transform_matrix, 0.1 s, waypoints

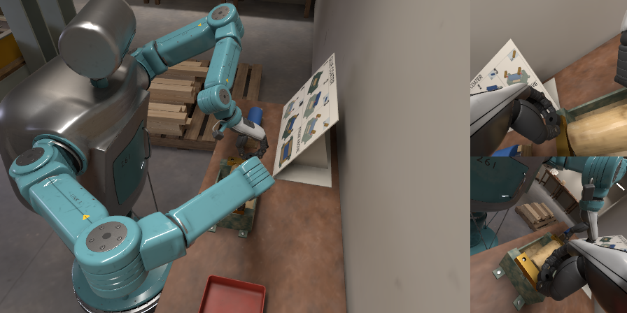R 504 -93 117, 0 -1 -100, -22 98 -1, 21, tips 16 29 124, 23 64 125, 6 65 125. L 505 84 118, -1 -1 -100, -94 -34 1, 21, tips 14 -29 124, 24 -65 125, 6 -65 124. Base. Camera 581 -613 767, -13 72 -68, 98 19 2
right matrix: -0.975 -0.221 -0.003 0.504 -0.221 0.975 -0.009 -0.093 0.005 -0.009 -1.000 0.117; gripper: 0.021; thumb: 0.016 0.029 0.124; index: 0.023 0.064 0.125; middle: 0.006 0.065 0.125
left matrix: 0.338 -0.941 -0.008 0.505 -0.941 -0.337 -0.007 0.084 0.004 0.010 -1.000 0.118; gripper: 0.021; thumb: 0.014 -0.029 0.124; index: 0.024 -0.065 0.125; middle: 0.006 -0.065 0.124
base: 0.000 0.000 0.000

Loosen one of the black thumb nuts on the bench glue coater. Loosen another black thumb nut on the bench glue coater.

right matrix: -0.750 -0.662 0.005 0.506 -0.662 0.750 -0.004 -0.091 -0.001 -0.006 -1.000 0.117; gripper: 0.007; thumb: 0.015 0.049 0.117; index: 0.022 0.056 0.122; middle: 0.006 0.055 0.121
left matrix: 0.747 -0.664 -0.004 0.506 -0.664 -0.747 -0.010 0.082 0.004 0.010 -1.000 0.118; gripper: 0.006; thumb: 0.019 -0.051 0.117; index: 0.023 -0.057 0.122; middle: 0.006 -0.056 0.121
base: 0.000 0.000 -0.001
